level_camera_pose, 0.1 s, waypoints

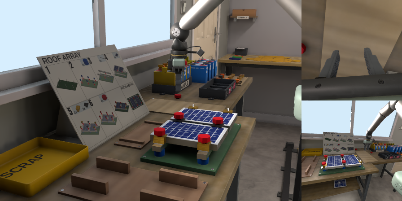R 113 290 1310, 0 100 0, -11 0 -99, 46. Base. Camera 1197, 0 26 97, 100 1 0
R528573578500600500489500401046 B500500500

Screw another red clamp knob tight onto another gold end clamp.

R530575595500600500545500410046
